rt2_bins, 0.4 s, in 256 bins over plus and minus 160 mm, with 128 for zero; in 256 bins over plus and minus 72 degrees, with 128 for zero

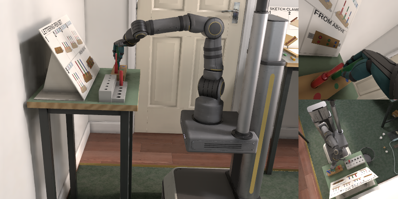R 489 -85 85, 14 -20 -97, 57 -78 24, 7, tips 11 29 104, 18 50 105, 3 48 105. Base. Camera 371 1404 472, -2 -93 -37, -100 1 4

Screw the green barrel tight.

0 127 127 131 129 129 209 255 128 128 128 128 128 128 128 128 128 128 128 128
